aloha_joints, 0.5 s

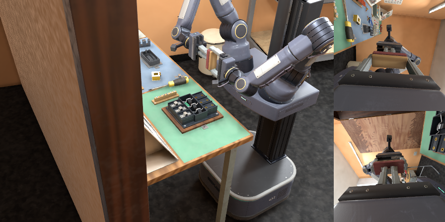R joints 2 21 -2 127 77 75 -57, 350 -11 1090, 0 100 0, 0 0 -100, 11. L joints 27 23 27 126 71 66 -54, 351 16 1091, 0 -100 0, 0 0 100, 89. Torso joints 499. Base. Camera 1171 1066 1915, -38 -66 -64, -87 50 0
[0.474, 0.407, 0.466, 2.206, 1.237, 1.155, -0.936, 0.81, 0.030, 0.370, -0.030, 2.214, 1.341, 1.309, -0.995, 0.10, 0.499, 0.000, 0.000, 0.000]

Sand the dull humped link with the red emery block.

[0.468, 0.412, 0.469, 2.206, 1.241, 1.145, -0.938, 0.72, 0.030, 0.386, -0.022, 2.214, 1.350, 1.306, -1.012, 0.00, 0.499, 0.000, 0.000, 0.000]
